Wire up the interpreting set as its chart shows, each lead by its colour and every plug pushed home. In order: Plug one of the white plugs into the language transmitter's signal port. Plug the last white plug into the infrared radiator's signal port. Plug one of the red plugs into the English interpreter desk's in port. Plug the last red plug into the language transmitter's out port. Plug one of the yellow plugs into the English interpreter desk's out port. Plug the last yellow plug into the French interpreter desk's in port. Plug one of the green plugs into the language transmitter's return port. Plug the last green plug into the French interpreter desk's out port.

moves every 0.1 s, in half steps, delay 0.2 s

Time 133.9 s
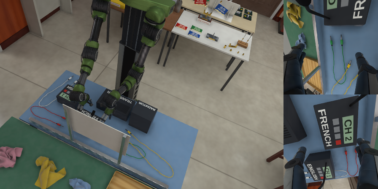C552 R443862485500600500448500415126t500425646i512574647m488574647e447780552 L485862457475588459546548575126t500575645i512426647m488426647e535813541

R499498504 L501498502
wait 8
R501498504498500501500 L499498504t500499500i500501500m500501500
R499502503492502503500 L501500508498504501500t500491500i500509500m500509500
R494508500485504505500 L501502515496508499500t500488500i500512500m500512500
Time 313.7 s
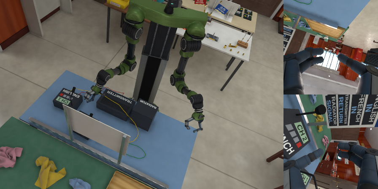C552 R447838483444527421485404478032t500475629i512524631m488524631e524833589 L640829432459551424591521464032t500525630i512476631m488476630e629833558

hold
R500498502500500500500
hold
hold
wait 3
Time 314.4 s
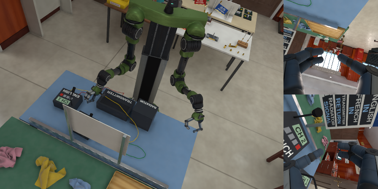C552 R447837483444526421485404479032t500475629i512524631m488524631e523833589 L639829432459551425591520464032t500525630i512476631m488476630e629833557

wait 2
B500499497
B499499489
R498500502 B498497478
B496496466
B495494455
B494494445
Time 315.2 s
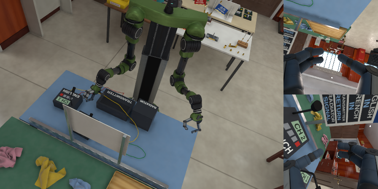C552 R442837489441526424484404479032t500475629i512524631m488524631e522833593 L632829430455551427589520460032t500525630i512476631m488476630e626833555

B494492437
B493492429
R500498502 B493491424
B492491420
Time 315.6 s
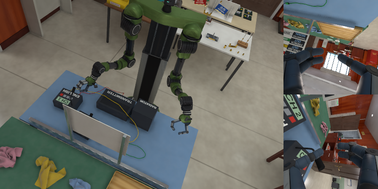C552 R424837516429526435481403482032t500475629i512524631m488524631e521833606 L602829427444551435581520446032t500525630i512476631m488476630e616833550

B492490418
B491490418
B492491421
B492491424
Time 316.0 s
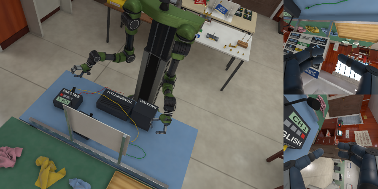C552 R407837557416526453477404487032t500475629i512524631m488524631e522833623 L559829429430551450567520428032t500525630i512476631m488476630e602833547

B493492429
B493492437
B495494446
B496495456
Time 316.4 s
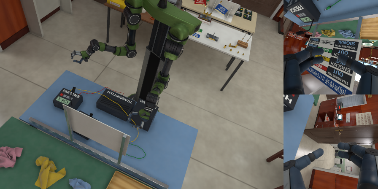C552 R400837598408526472475404493032t500475629i512524631m488524631e527833637 L522829441421551466550520416032t500525630i512476631m488476630e589833546

B497496466
B497497478
B499499490
hold
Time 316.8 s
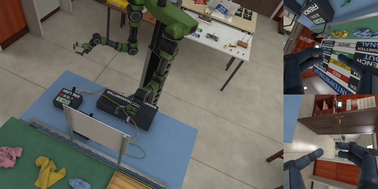C552 R400837622405526483474404496032t500475629i512524631m488524631e530833644 L502829451418551475539520410032t500525630i512476631m488476630e583833547

hold
hold
hold
hold
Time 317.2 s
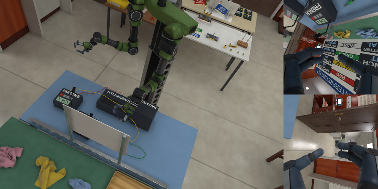C552 R401837623405526484474404496032t500475629i512524631m488524631e530833644 L501829451418551476538520410032t500525630i512476631m488476630e582833547

hold
L506508500499504496500
L507520496499508490500
L513538493498514480500
